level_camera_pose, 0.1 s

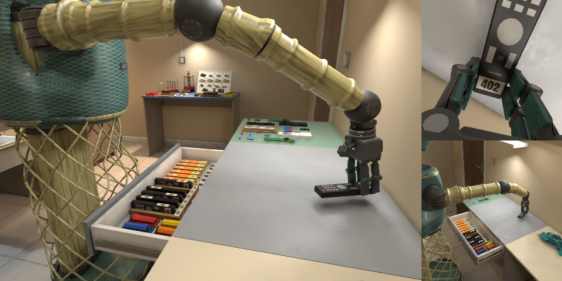R 441 356 660, 17 98 -3, -11 5 99, 44. Base. Camera 1214, 0 31 95, 100 1 0
R610589415517598497489505599044 B500500500

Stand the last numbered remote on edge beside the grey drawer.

R602585417515599504464502593035
